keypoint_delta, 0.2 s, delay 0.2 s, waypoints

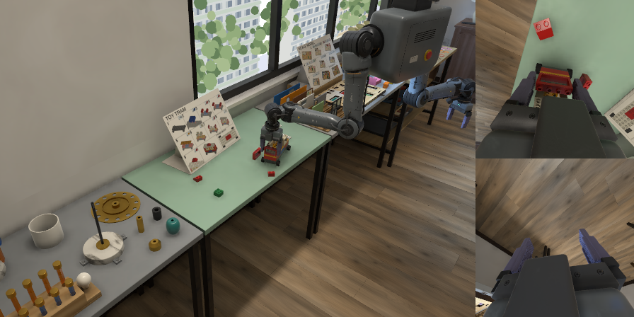R 1216 1003 1924, 0 100 0, 34 0 -94, 94. L 163 998 1608, 0 100 0, -91 0 42, 73. Base. Camera 1080, 0 54 84, 100 0 0

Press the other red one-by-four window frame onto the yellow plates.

R500500500 L500498500500500501500500499 B500500500
